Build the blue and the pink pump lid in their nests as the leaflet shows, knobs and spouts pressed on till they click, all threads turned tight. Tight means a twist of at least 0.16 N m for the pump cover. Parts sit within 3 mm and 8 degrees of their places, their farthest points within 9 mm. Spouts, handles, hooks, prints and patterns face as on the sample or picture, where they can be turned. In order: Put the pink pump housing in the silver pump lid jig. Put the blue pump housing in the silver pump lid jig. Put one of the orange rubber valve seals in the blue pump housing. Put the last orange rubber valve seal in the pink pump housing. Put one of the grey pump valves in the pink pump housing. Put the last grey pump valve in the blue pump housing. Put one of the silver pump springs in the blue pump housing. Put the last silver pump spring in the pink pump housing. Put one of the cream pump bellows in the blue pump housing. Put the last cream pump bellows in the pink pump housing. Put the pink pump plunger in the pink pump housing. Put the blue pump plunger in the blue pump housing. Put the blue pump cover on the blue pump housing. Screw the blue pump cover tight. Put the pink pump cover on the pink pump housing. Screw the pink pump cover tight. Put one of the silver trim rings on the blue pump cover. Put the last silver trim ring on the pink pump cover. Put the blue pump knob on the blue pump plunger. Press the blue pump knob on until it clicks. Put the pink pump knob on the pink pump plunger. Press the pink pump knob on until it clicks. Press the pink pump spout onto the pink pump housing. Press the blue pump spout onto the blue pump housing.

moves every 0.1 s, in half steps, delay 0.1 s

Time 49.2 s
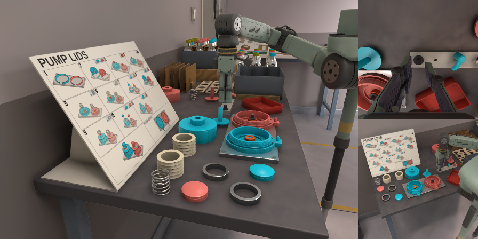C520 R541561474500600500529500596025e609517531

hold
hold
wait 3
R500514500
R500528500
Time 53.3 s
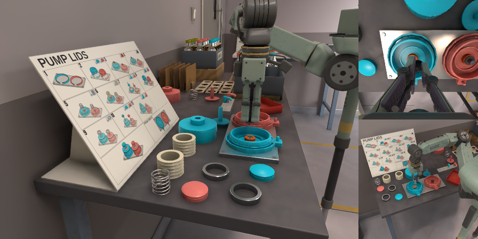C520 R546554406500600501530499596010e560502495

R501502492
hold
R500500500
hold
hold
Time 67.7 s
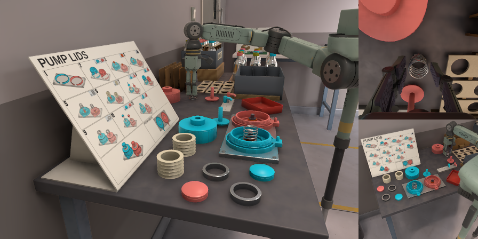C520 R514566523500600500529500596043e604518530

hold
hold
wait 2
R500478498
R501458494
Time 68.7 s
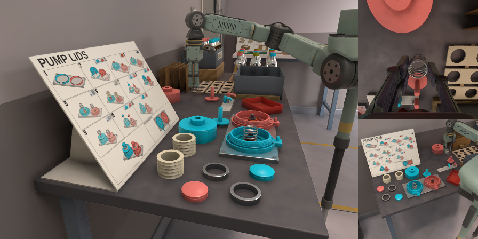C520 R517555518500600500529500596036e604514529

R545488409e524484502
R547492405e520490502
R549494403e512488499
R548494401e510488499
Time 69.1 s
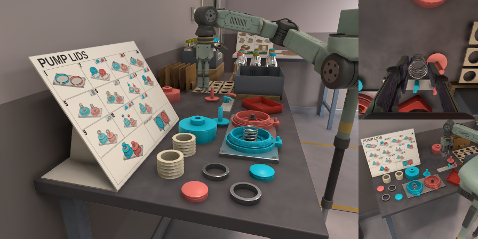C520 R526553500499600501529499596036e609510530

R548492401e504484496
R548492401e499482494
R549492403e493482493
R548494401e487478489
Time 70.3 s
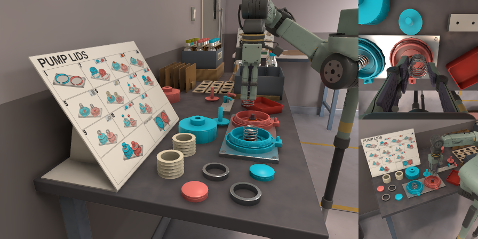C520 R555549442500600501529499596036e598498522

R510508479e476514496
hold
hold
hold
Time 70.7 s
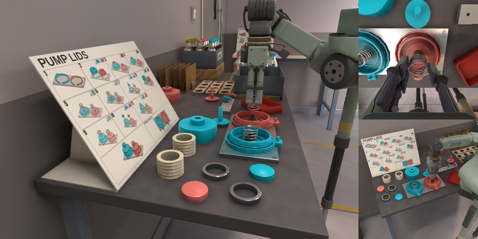C520 R557550438500600500529500596036e593499520

R498518500
R498534500
R500538500
R500532500
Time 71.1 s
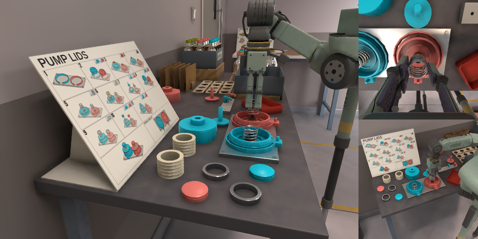C520 R556555438500600500529500596036e592501521

R502526500
R500520500
R500518500
R500518500
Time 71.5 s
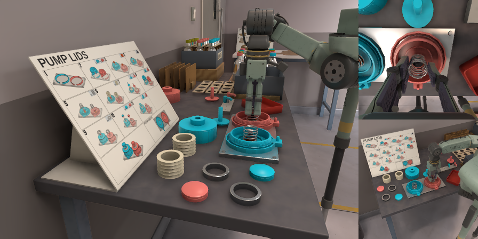C520 R557560438500600500529500596036e592503521

hold
R500504500
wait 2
R500500500500500500512
hold
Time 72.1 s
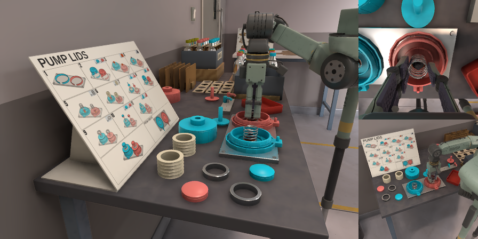C520 R557562438500600500529500596036e591504522

hold
hold
hold
hold
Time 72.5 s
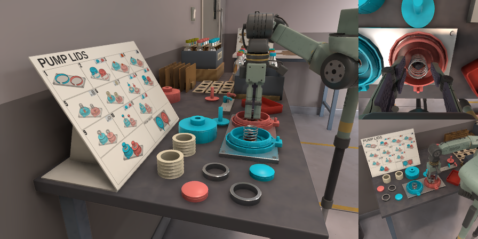C520 R557562438500600500529500596048e591504522

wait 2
R500480500
R498460498500498500528e505480493
R487448491500496500500
R474452480500492500500
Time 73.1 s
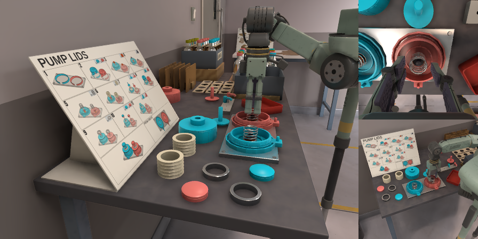C520 R556557438500600500529500596050e592502521

R454468466500484500500
R439488456500478500500
R424502447500474500500
R418506442500472500500e420502440
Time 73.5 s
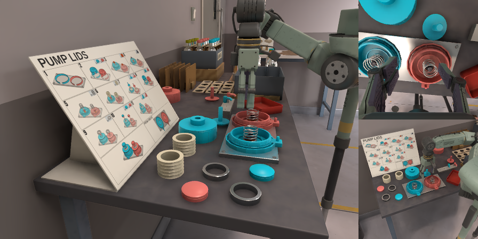C520 R546551431500600500517500599076e583500515

R414508438500470500500e421504435
R414508438500470502500e427508435
R414508438498470502500e431514432
R411510436498470502500e435516428
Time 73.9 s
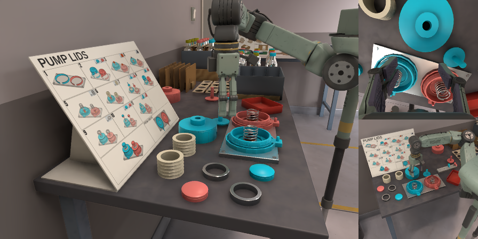C520 R529552418501600500496500600076e567501502

R414510438500470502500
R416510440500472502500
R424514445498474502500
R431518451498476502500
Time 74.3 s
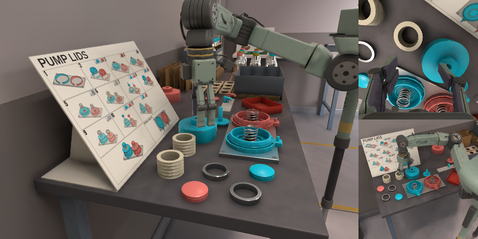C520 R511554406501600500476500597076e554504486

R450522465500482502500
R470522479500490504500e487508475
R485516491
hold
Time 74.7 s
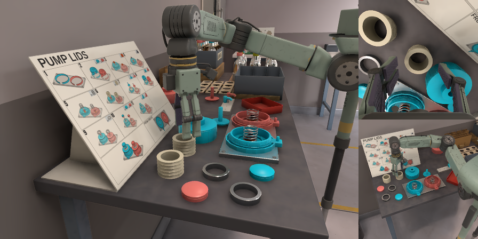C520 R502559399500600501465500594076e547508476

R500502500
hold
hold
hold
R500514500
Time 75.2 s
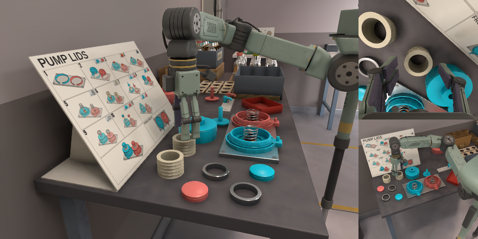C520 R502559399500600500465500594076e547508476

R500528500
R500534500
R500528500
R500516500
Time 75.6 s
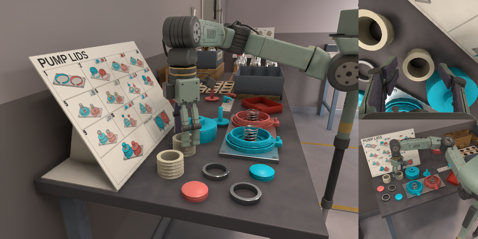C520 R502564399500600500465500594076e547511477

hold
hold
R500500500500500500480
hold
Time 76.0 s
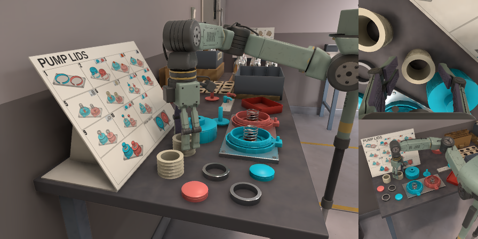C520 R502566399500600500465500594076e547512477

hold
hold
hold
hold
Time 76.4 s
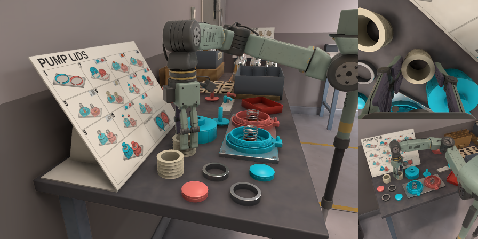C520 R502566399500600500465500594058e547512477

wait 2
R500478500
R502456500e506474497
R512440501500502500500e510464499
R522438504500508500500e515464507
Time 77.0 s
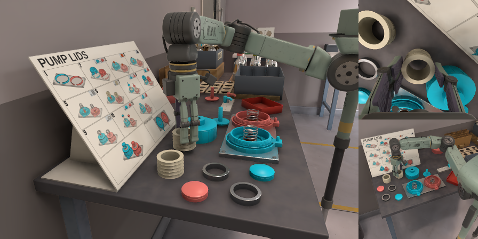C520 R502560399500600500465500594058e547510477

R541448504500514498500e517470514
R557464506500520498500e520472522
R579474508500528500500e527472533
R594478511500532500500e532470537
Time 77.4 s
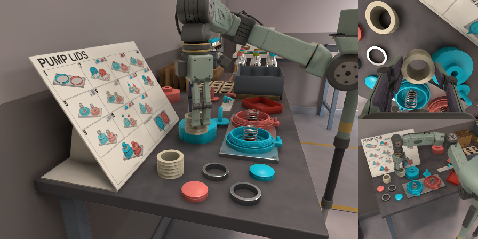C520 R512550400500600500476500597058e551503479

R606480512500536498500e534472539
R606484512500536498500e524494538
R597490510500534498500e517504532
R585494510500530498500
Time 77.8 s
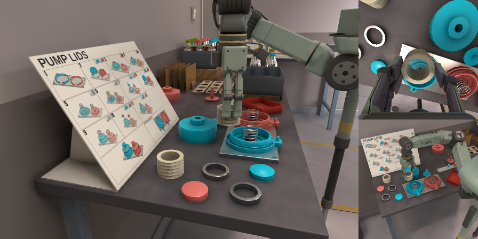C520 R533546402499600500501500600058e557498488

R569502507500524498500
R549508505500518498500
R524508502
hold
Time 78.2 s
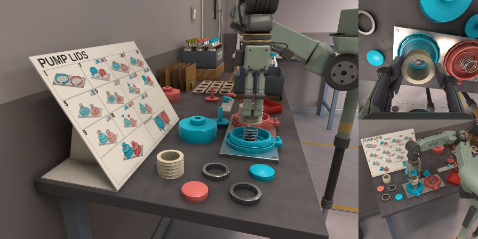C520 R546547404499600500517500599058e561497492

hold
hold
R500514500
R500528500
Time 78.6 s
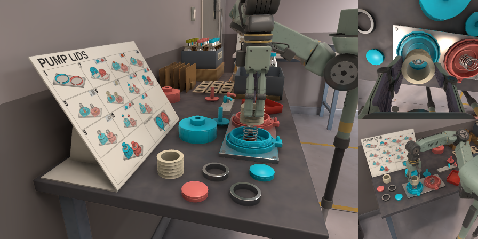C520 R546547404500600500517500599058e561497492

R500530500
R500524500
R500520500
R500522500
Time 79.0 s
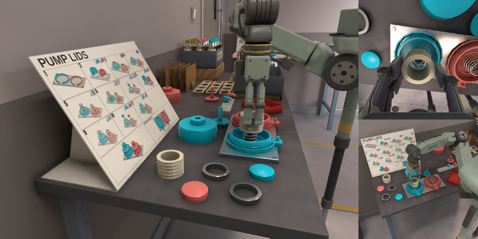C520 R546553404500600500517500599058e560500493

R500522500e500502502
R500520500
R500518502
R500522500
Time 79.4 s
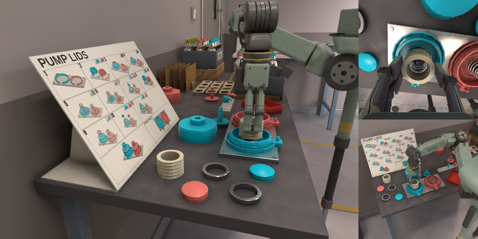C520 R546557404500600500517500599058e559500493

R500522500
R500520500
R500512500
hold
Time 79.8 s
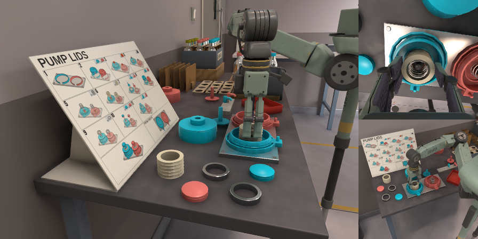C520 R546562404500600500517500599058e559503493

hold
R500500500500500500512
hold
hold
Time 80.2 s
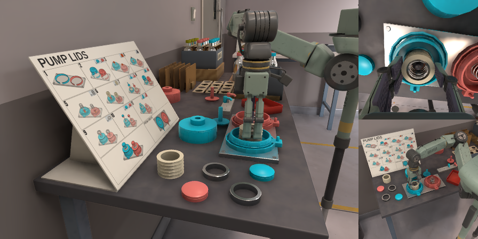C520 R546562404500600500517500599059e559503493

hold
hold
hold
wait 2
R498480500
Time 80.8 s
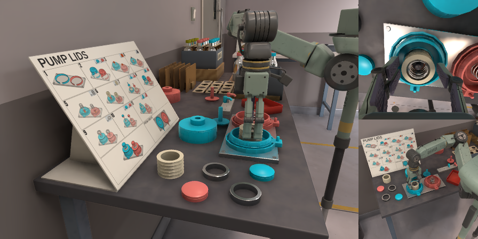C520 R546562404500600500517500599070e559503493

R496458498500500500506
R483450492500502500500
R468456481e479508474
R447478469500504500500e466522461
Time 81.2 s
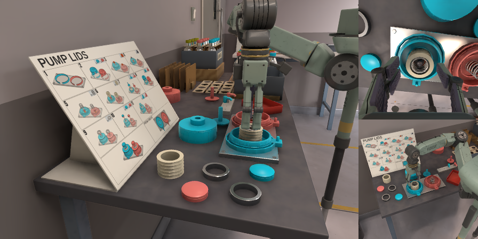C520 R544554403500600500518500598070e559500492

R430496461500506500500
R417506454500506500500
R409510449500506502500
R404514445500506502500
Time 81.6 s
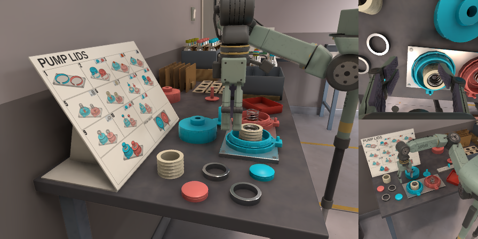C520 R529552394501600500521500598076e552504483

R404514445500506502500e469508427
R407512449500506502500e473510426
R405512449500508502500e476510422
R413514452e481512426
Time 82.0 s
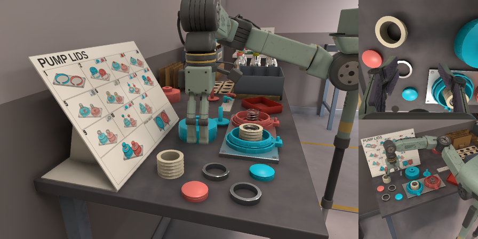C520 R509555384501600500525499597076e545506467

R423514457498506504500
R445516469
R462518480
R479512488
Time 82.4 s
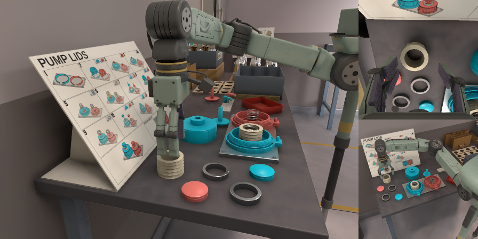C520 R496558376501600500529500596076e541509453

hold
hold
R500500502500502500500
hold
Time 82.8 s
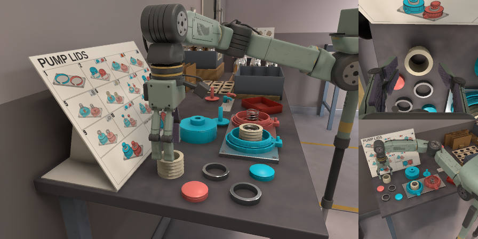C520 R494559375500600500529500596076e541510451

hold
R500514500
R500528500
R498534500
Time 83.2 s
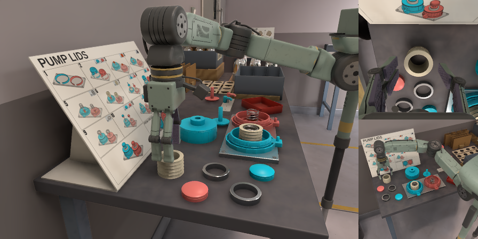C520 R494561375500600500530500596076e541511451

R500528500
R500518500
hold
hold
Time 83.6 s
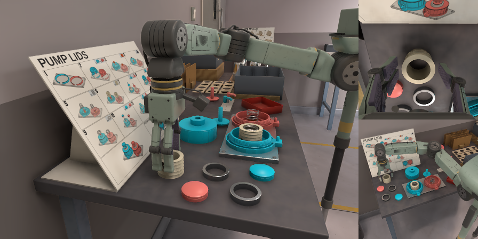C520 R494566375500600500530500596076e540514452

R500500500500500500481
hold
hold
hold
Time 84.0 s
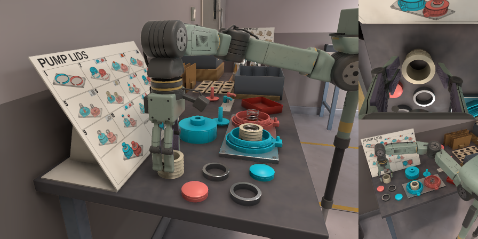C520 R494566375500600500530500595066e540514452

hold
hold
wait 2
R502478502e504482500
R505454506e508470501
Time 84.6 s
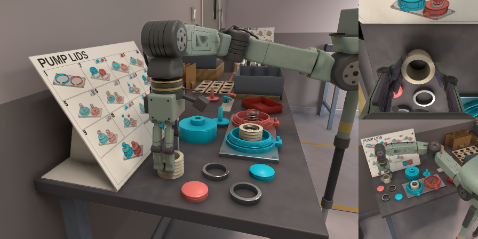C520 R494566375500600500530500596058e540514452

R516440517
R531446531
R551458551
R567472568
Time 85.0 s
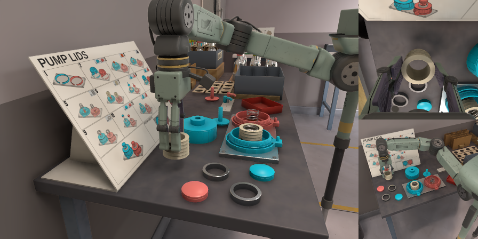C520 R498555379500600500530500596058e542508456

R576480577e532478597
R578482579e540476597
R580482581
R580484581
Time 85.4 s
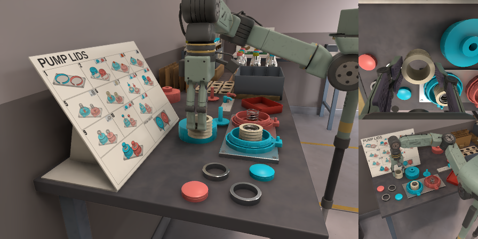C520 R514550395499600500530501596058e548504475

R580484582
R582486582
R582488582e563498584
R580492581e566500580
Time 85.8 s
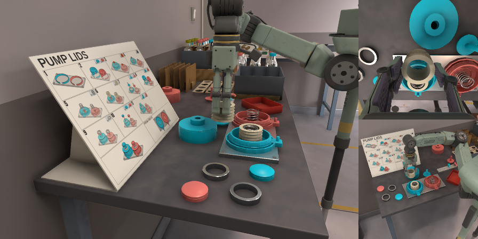C520 R530547412499600500530501596058e559503494

R580494581e570508578
R580496582e574516575
R576498577e573520569
R567500568e568520558
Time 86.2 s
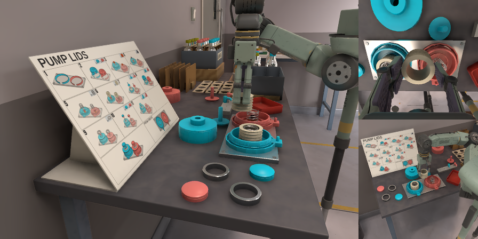C520 R547546428499600500530501596058e574504510

R551506551e554518543
R534512535e547502530
R518510516e530494515
hold
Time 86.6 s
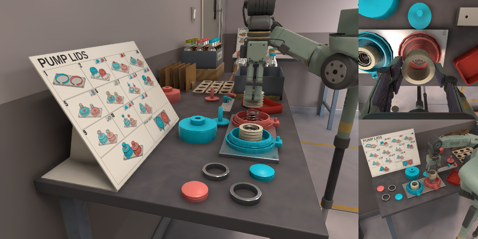C520 R556547438499600500530500595058e586507520

R500500500
hold
hold
hold
R500514500
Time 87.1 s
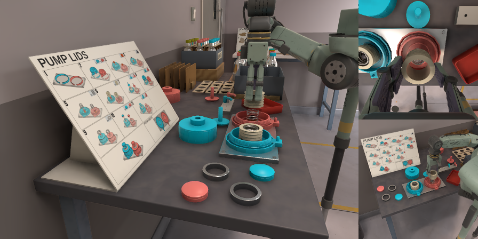C520 R556547438500600500530500596058e588506521

R500526500
R500530500
R500524500
R502520500
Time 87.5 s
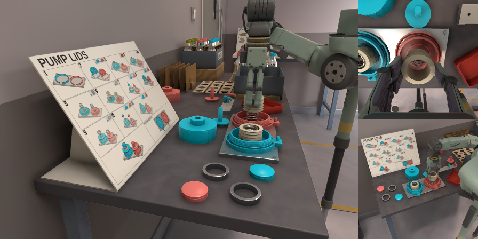C520 R556551438500600500530500595058e587508521

R500520500
R500520500
R500520500
R500522500
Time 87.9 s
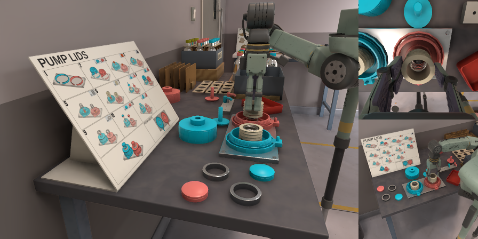C520 R556556438500600500530500595058e587511522

R500520500
R500520500
R500520500
hold
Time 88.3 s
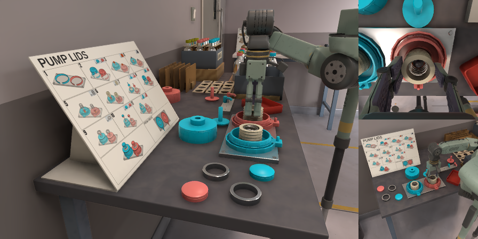C520 R556560438500600500530500595058e587513522

R500504500
hold
hold
R500500500500500500512
hold
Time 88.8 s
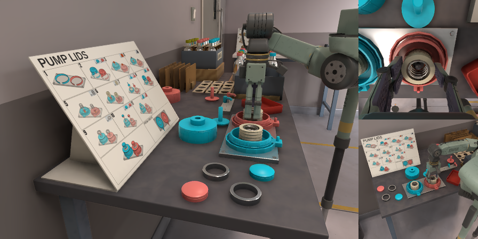C520 R556562438500600500530500596058e587514522

hold
hold
hold
hold
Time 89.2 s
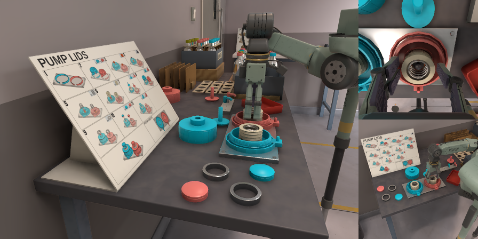C520 R556562438500600500530500595070e587514522

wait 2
R500478502
R499454506500500500462
R494444521e520478504
R488452539e535484513
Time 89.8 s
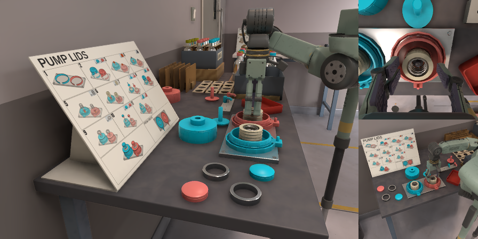C520 R556557439500600500530500596070e587512522

R481470568e567480524
R473488589e579490528
R468498606e591488527
R467502610e577502523
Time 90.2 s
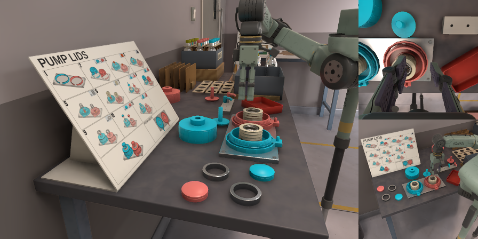C520 R553550451500600500530500595041e599509526

R467502612e572496517
R467502612e563492510
R467502614e549500507
R467502612e531516509
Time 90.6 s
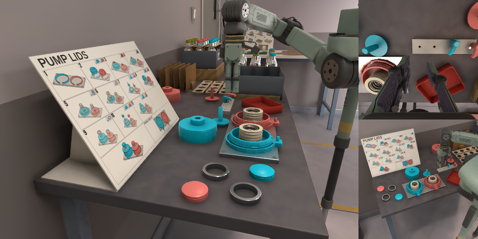C520 R546551474500600499530501596032e614508530

R465502612e528500503
R465502612e524484498
R468502602e514490499
R471504591e502504502
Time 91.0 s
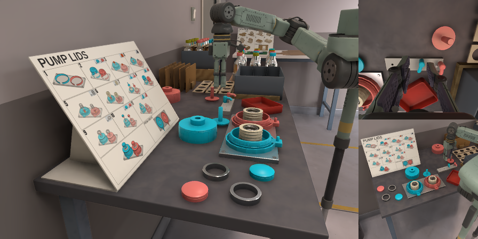C520 R539551497501600499530501595032e621508531

R479510568e498510502
R486514546
R492510523
hold
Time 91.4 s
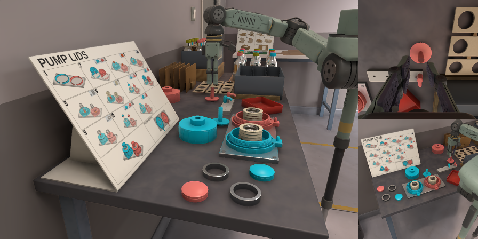C520 R534553513500600499530501595032e621510531

hold
hold
R500514498
R500528498
